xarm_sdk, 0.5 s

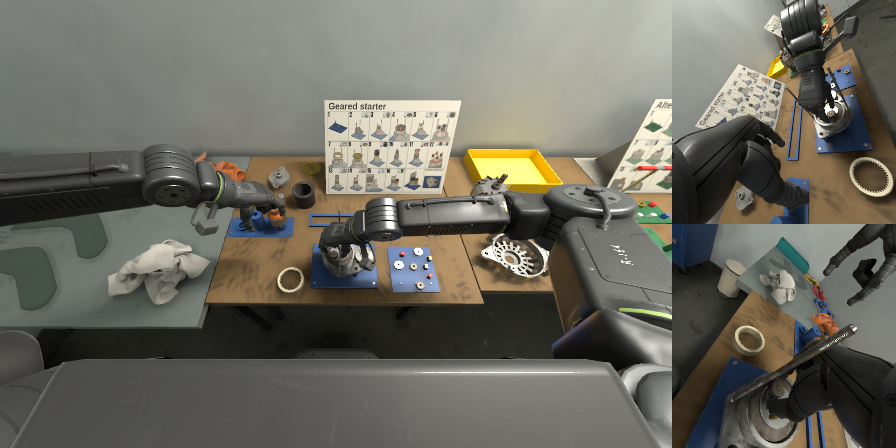R 384 6 103, 0 -1 -100, 32 95 -1, 17, tips 12 19 104, 13 60 105, 6 37 56, -9 34 49, -19 34 44. L 408 154 216, 0 0 -100, -57 82 0, 41, tips 13 -3 105, 13 -76 105, 5 -37 62, -8 -34 56, -17 -33 50. Base. Head 0 56. Camera 125 1 625, 56 0 -83, 0 -100 0
right.set_servo_cartesian([383.8, 6.2, 102.6, -179.7, 0.2, 161.6])
right.set_gripper_position(178)
right.move_thumb(12.4, 19.0, 104.3)
right.move_index(12.9, 60.0, 105.5)
right.move_middle(5.5, 36.9, 55.8)
right.move_ring(-8.5, 34.2, 48.9)
right.move_little(-18.5, 34.0, 44.3)
left.set_servo_cartesian([408.1, 154.1, 216.4, -179.9, 0.0, -145.2])
left.set_gripper_position(431)
left.move_thumb(12.8, -2.6, 104.6)
left.move_index(12.8, -75.7, 105.5)
left.move_middle(5.5, -36.5, 62.4)
left.move_ring(-8.0, -34.0, 55.7)
left.move_little(-17.5, -32.7, 49.8)
base.move(0.0, 0.0, 0.0)
head.move(0.0, 56.1)

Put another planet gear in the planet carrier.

right.set_servo_cartesian([369.2, -54.5, 133.2, -179.7, 0.2, 160.6])
right.set_gripper_position(184)
right.move_thumb(12.5, 18.1, 104.4)
right.move_index(12.9, 60.8, 105.5)
right.move_middle(5.5, 36.9, 61.9)
right.move_ring(-8.5, 33.8, 54.4)
right.move_little(-18.6, 33.8, 48.2)
left.set_servo_cartesian([408.2, 154.4, 216.3, -180.0, 0.0, -145.2])
left.move_thumb(12.9, -2.3, 104.7)
left.move_index(12.8, -75.2, 105.5)
left.move_middle(5.5, -36.6, 61.9)
left.move_ring(-8.0, -34.1, 54.9)
left.move_little(-17.3, -32.6, 49.8)
base.move(0.0, -0.1, 0.0)
head.move(0.1, 55.9)
